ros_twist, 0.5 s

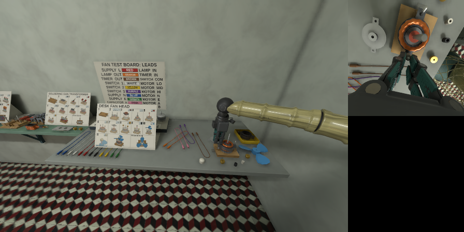R 723 -270 92, 0 0 -100, -100 5 0, 13. Base. Camera 142 0 556, 89 1 -46, 1 -100 0

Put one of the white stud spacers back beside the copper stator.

twist: {linear: {x: -0.001, y: 0.001, z: -0.021}, angular: {x: 0.00, y: 0.00, z: 0.00}}
gripper: {position: 0.008}
cmd_vel: {linear: {x: 0.000, y: 0.000}, angular: {z: 0.000}}
